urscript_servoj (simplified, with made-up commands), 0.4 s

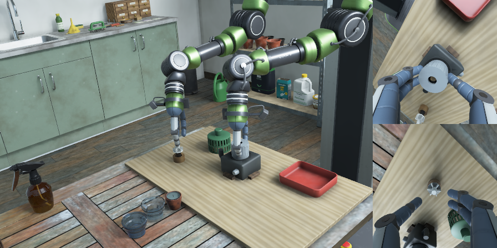R joints 3 28 56 32 -58 125, 684 -204 860, 0 0 -100, -75 -66 0, 49, tips 0 -34 145, 12 33 147, -12 33 146. L joints -25 30 55 -24 -72 -116, 608 -4 862, -19 -13 -97, 80 55 -23, 43, tips 0 30 144, 12 -30 146, -12 -31 146. Torso joints 725. Camera 1341 673 1381, -57 -72 -40, -75 65 -10
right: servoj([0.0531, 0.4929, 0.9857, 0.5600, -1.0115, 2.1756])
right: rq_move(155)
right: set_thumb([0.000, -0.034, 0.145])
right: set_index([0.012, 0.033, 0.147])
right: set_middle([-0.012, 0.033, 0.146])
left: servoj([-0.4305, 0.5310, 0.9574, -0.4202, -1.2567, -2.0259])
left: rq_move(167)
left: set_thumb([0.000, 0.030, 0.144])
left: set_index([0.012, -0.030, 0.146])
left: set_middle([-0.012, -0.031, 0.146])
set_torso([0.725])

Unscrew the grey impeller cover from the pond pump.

right: servoj([0.0533, 0.4921, 0.9872, 0.5604, -1.0119, 2.1751])
right: rq_move(154)
right: set_middle([-0.012, 0.033, 0.147])
left: servoj([-0.4327, 0.5956, 0.8523, -0.4229, -1.6526, -1.1288])
left: rq_move(197)
left: set_thumb([0.000, -0.003, 0.130])
left: set_index([0.012, -0.001, 0.137])
left: set_middle([-0.012, -0.003, 0.137])
